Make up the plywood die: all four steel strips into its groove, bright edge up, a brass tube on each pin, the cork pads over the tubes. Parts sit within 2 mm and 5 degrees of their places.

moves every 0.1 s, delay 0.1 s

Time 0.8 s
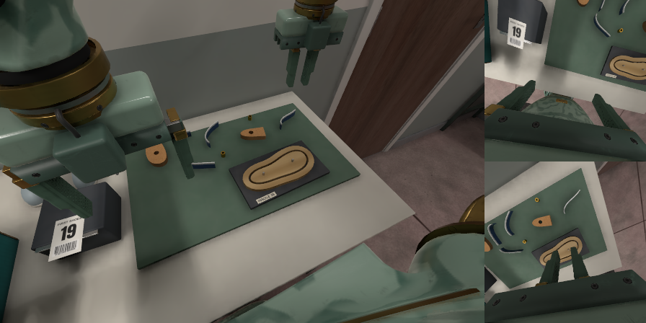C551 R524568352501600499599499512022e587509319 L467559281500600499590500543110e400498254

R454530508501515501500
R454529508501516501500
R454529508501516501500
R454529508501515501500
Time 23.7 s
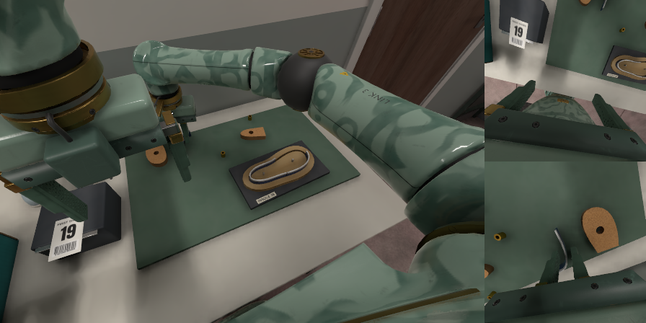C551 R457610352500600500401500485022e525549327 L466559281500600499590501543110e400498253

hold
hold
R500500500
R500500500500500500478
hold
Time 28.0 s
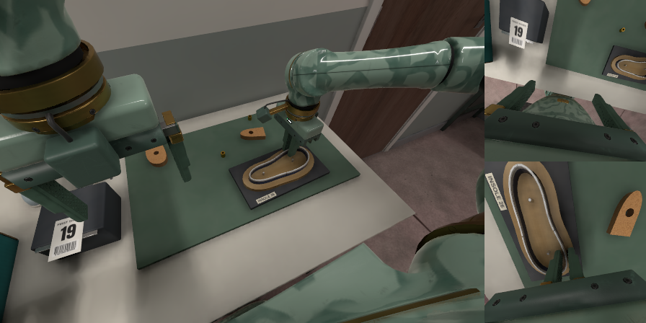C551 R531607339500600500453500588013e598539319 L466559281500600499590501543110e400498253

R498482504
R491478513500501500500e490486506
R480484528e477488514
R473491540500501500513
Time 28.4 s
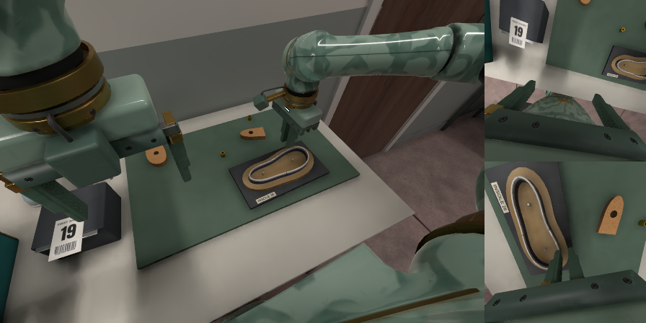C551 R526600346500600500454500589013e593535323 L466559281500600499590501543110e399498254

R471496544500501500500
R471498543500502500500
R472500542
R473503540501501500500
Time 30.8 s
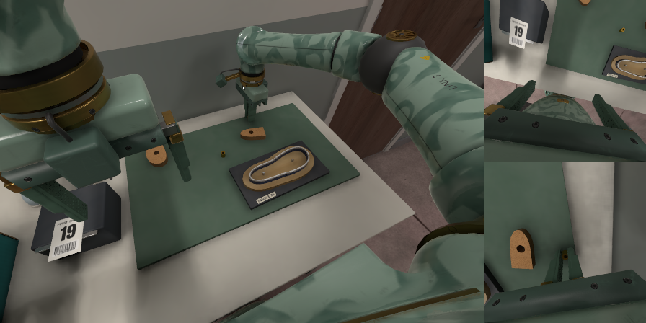C551 R507613380500600500457500590011e560544333 L466558281500600499590501543110e400498253

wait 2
R500488499
R502476497
R508471485e518481499
R516474472e531479496
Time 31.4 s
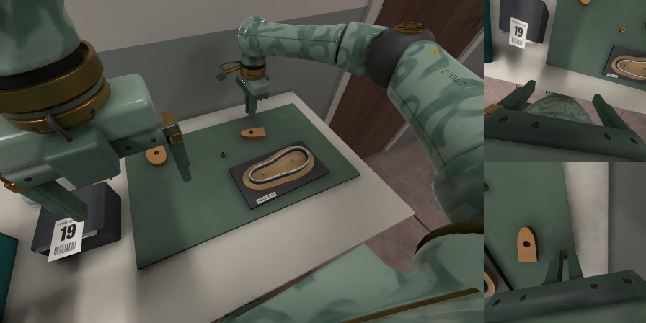C551 R508605377500600501457499590011e564539333 L466559281500600499590501543110e400498253

R521482463
R523491458
R524497456
R525499455
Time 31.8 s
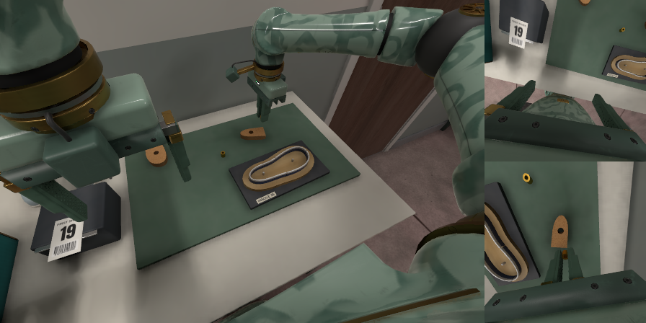C551 R517600360499600501457498590011e581535328 L466558281500600499590500543110e400498253

R525499455
R524500456
R523501459
R521503462
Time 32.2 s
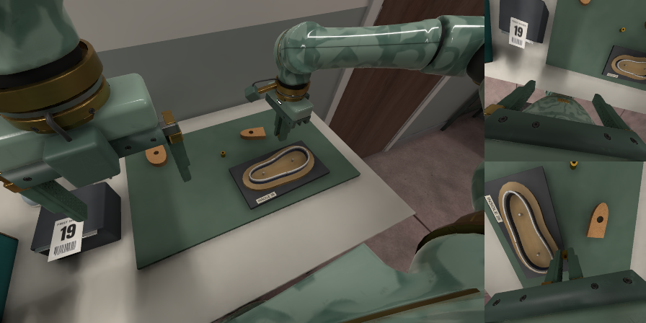C551 R527599342499600501457498590011e596535321 L466558281500600499590500543110e400498253

R516506470
R511508478
R506506488
hold
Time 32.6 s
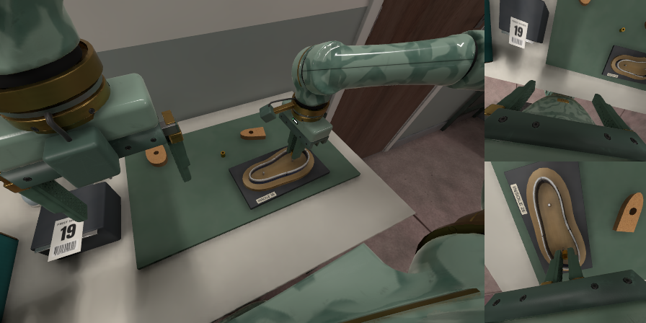C551 R532602332499600501457499590011e602536317 L466558281500600499590501543110e400498253

hold
hold
R500502500
R500505500
R500508499
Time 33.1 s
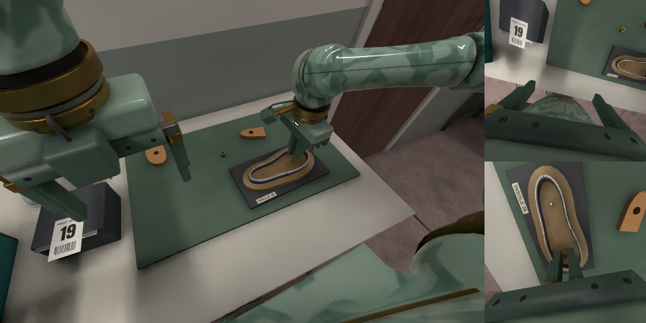C551 R532603332500600500457499590011e601537317 L466558281500600499590501543110e400498253

R500508499
R500507500
R501507500
hold
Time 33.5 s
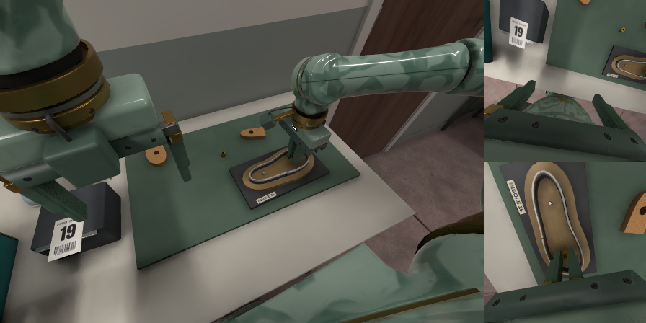C551 R532606332500600500457499590011e601538317 L466558281500600499590501543110e400498253

R500501499
hold
hold
R500501500500500500510
R500501500500500500506
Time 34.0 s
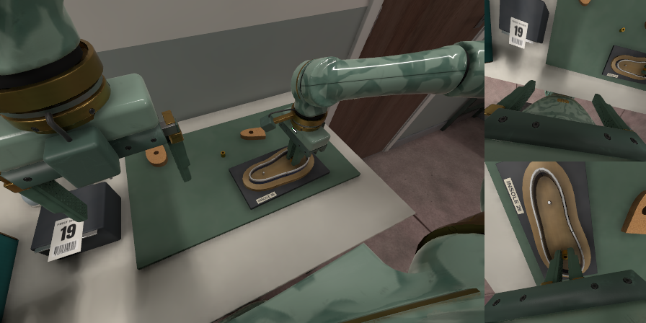C551 R532607332500600501457499590011e601538317 L466558281500600499590501543110e400498253

hold
R500499499
R499492499500501500500
R496481500500503500500
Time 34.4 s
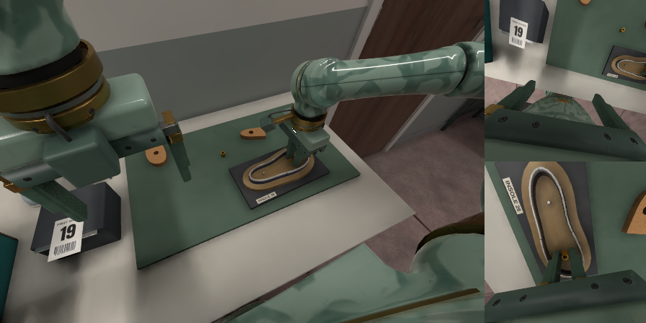C551 R532607332500600500457499590017e601538317 L466558281500600499590501543110e400498253

R483478502500511500500e485485510
R465484506500523499500
R453491508499530499509
R448497508499533500500
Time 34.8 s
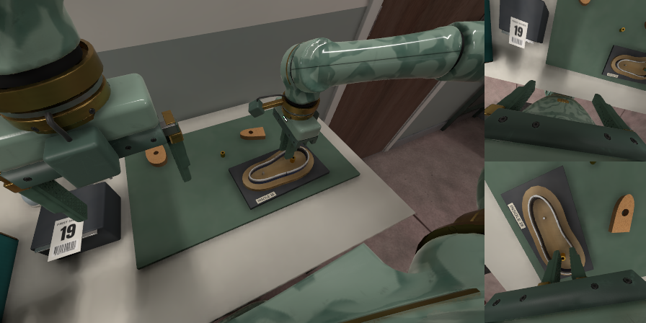C551 R521599334500600500480500598017e588532325 L466558281500600499590501543110e400498254

R449499508500533501500
R450499508501533501500
R452502508501531501500
R455507507500529501500
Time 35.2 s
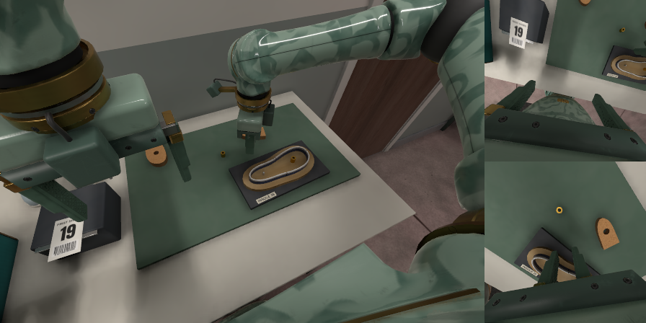C551 R499599338501600500529500596026e566528332 L466558281500600499590501543110e400498253

R464513506500523501500
R477517504500515501500
R489515502500508501500
R496508501
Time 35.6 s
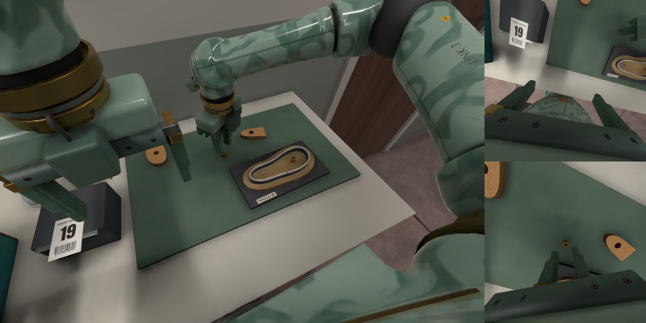C551 R486605340501600499556500583026e554530333 L466558281500600499590501543110e400498253

hold
hold
R501500499
R502502500
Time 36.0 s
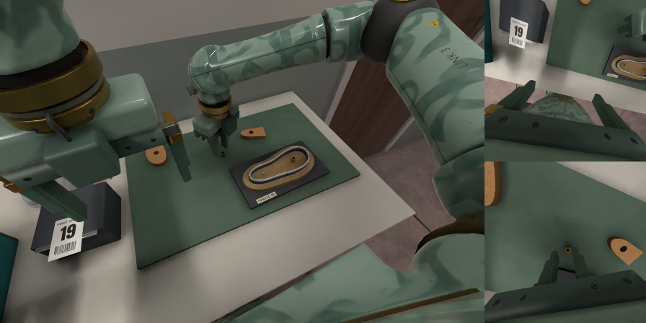C551 R486606341500600500557500582026e554531333 L466558281500600499590501543110e400498253

R503505502
R503509503
R501512502
R500511500
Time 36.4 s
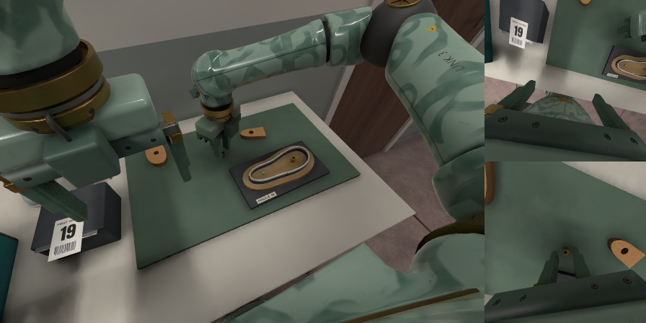C551 R486610342500600500557500582026e554533333 L466558281500600499590501543110e400498253

R500508499
R500504500
hold
hold
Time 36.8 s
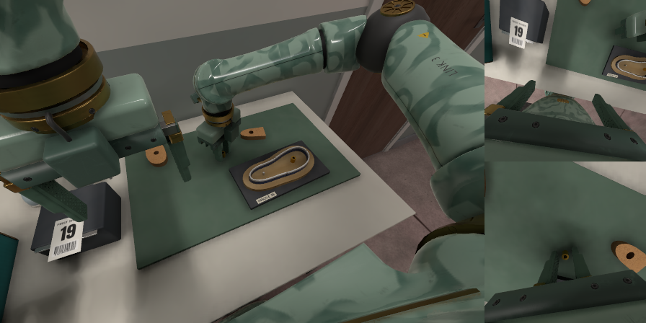C551 R486613342500600500557500582026e554535333 L466558281500600499590501543110e400498253

R500499499501500500474
hold
hold
hold
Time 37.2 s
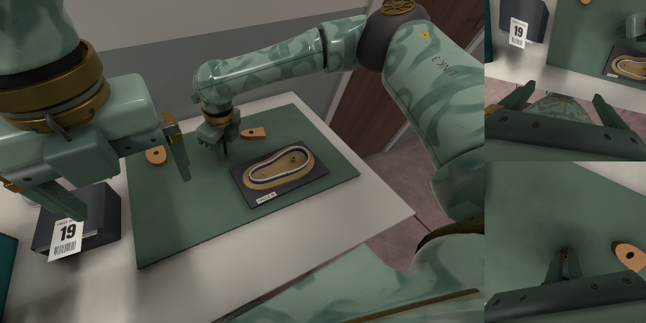C551 R486613342500600500557500582011e554535333 L466558281500600499590501543110e400498253

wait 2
R501488499
R503476498500501500500
R513471490500506500500
R525474481500510500500
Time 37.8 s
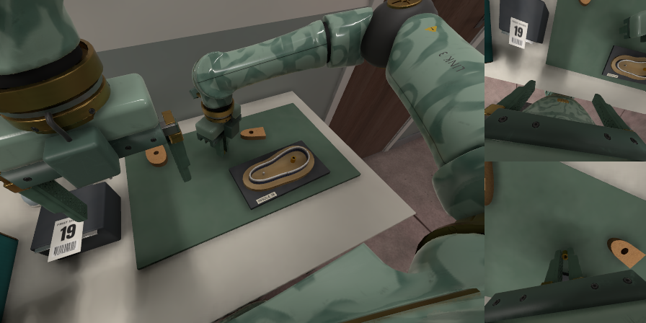C551 R488606341500600501558500581011e558529333 L466558281500600499590501543110e400498253

R534483475499514499500
R538491472499516499500
R538498472499516499500
R536501474499514499500
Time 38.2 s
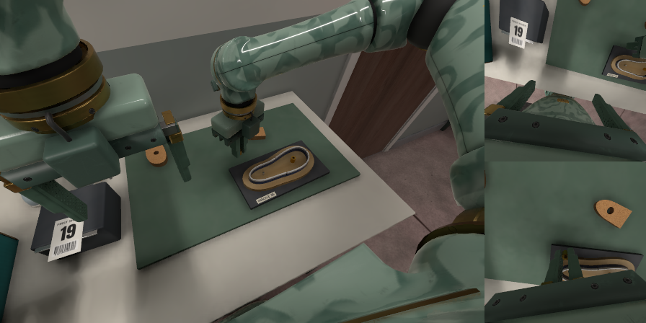C551 R502599330500600501574500567011e572524330 L466558281500600499590500543110e400498253

R528505479500511499500
R519508485500508500500
R510506492500505500500
hold
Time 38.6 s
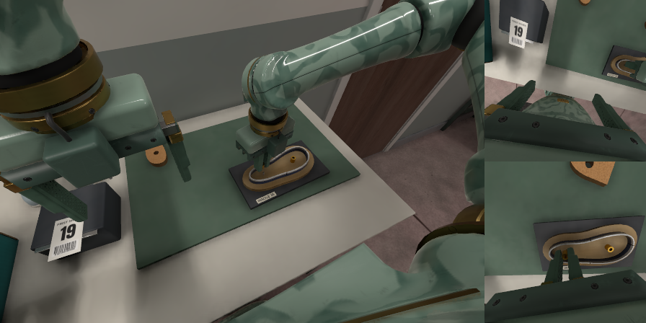C551 R512602322500600501583500555011e580524327 L466558281500600499590500543110e400498253

hold
hold
R500502500
R500506499
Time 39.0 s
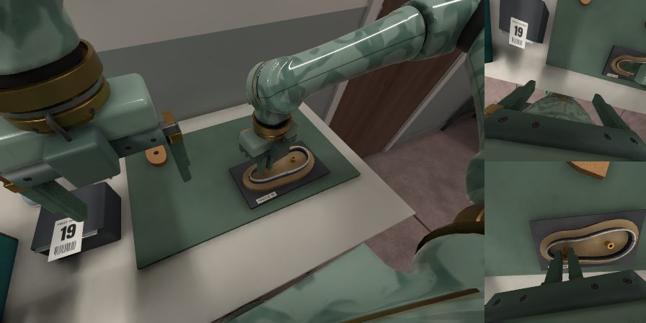C551 R512602322500600501584499554011e580525327 L466558281500600499590501543110e400498253

R500508499
R500508500
R500508500
R500507499
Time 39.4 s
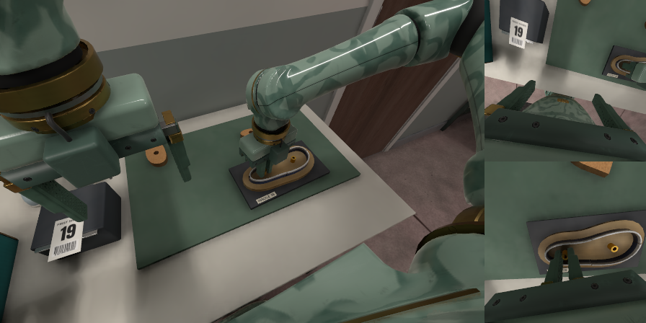C551 R512606322500600501584499554011e579527328 L466558281500600499590501543110e400498253

hold
hold
R500501499499500500510
R500501499499500500506
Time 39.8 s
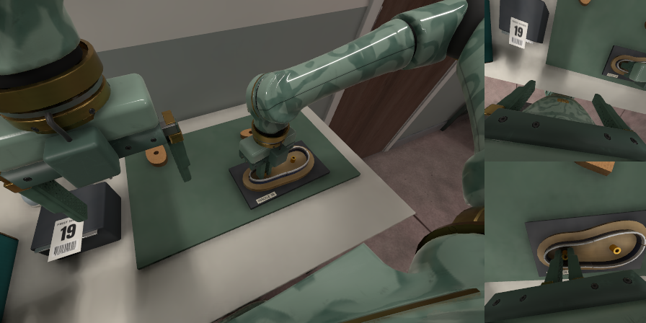C551 R512607322500600500584500554021e579527328 L466558281500600499590501543110e400498253

R500498500
R496487501
R489477502
R472479506500501500500
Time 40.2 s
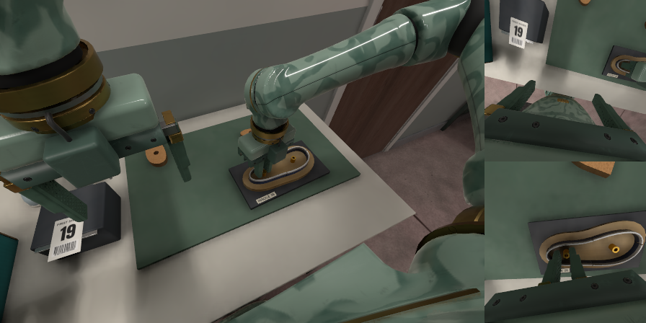C551 R510602322500600500584500555017e578524328 L466558281500600499590501543110e400498253

R456488511500502500540
R447495513500503500540
R446498513500503500537
R446499513501502501500
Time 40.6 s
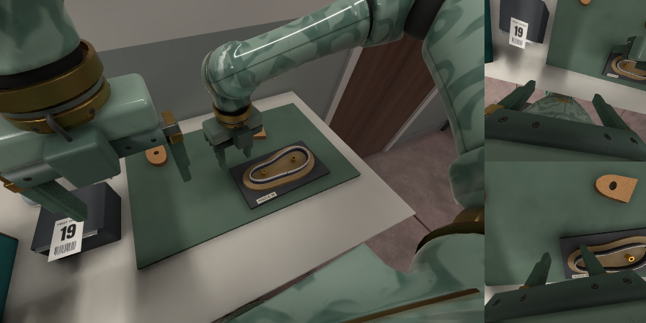C551 R489599328501600499586499551068e557522331 L466558281500600499590501543110e400498253

R446499513501502501500
R446500513500503501500
R446500513500503501500
R447500513501502501500
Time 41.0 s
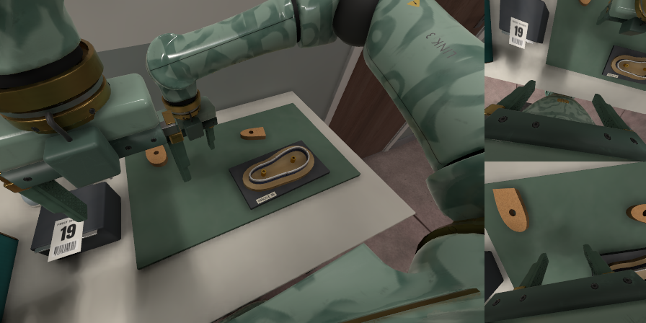C551 R466599334501600499588500548068e535525330 L466558281500600499590501543110e400498253

R448500513501502501500
R451504512501502501500
R456509511501502501500
R468515508501502501500
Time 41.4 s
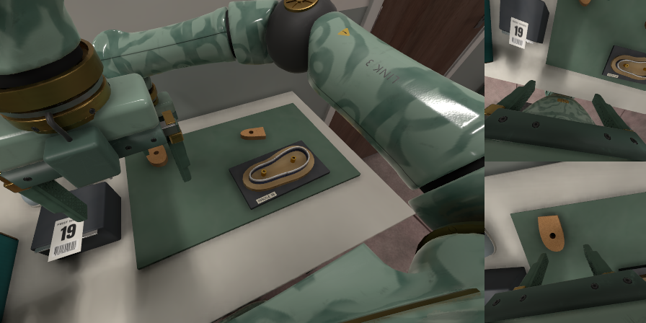C551 R445601340501600499589500545068e513532322 L466558281500600499590501543110e400498253

R481518506
R492513504
hold
hold
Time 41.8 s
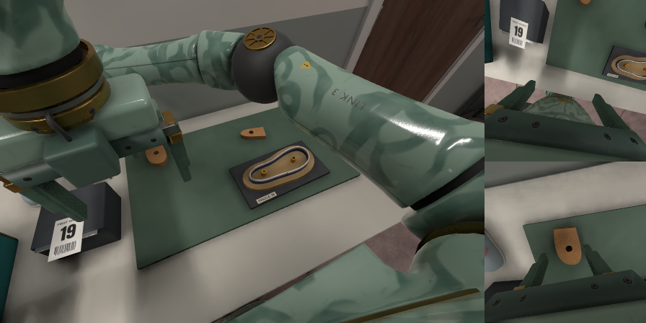C551 R440606341500600500590500544068e506538318 L466558281500600499590501543110e400498253

hold
hold
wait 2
R500500501
hold
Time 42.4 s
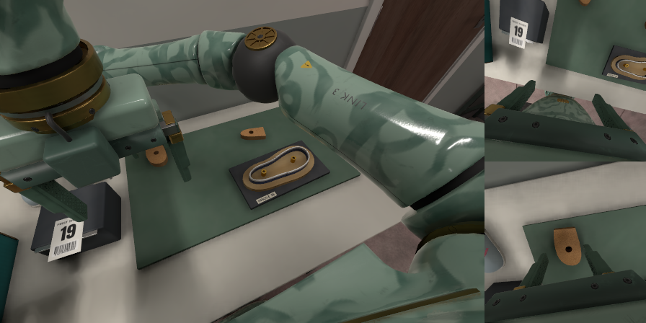C551 R440606342500600500590500544068e506538318 L466558281500600499590501543110e400498253

hold
hold
R503503501
R505506503
R504507503
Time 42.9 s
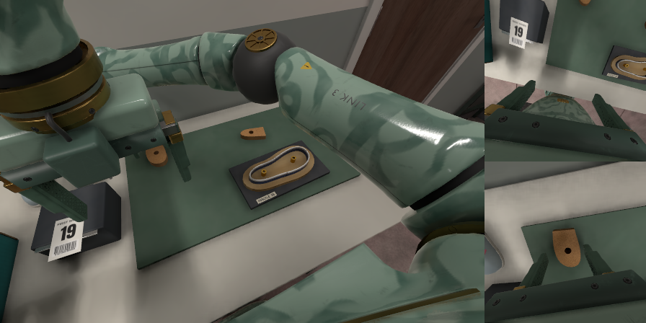C551 R441608342500600500590500544068e507538319 L466558281500600499590501543110e400498253

R501506501
R500505500
R500504499
R500502499
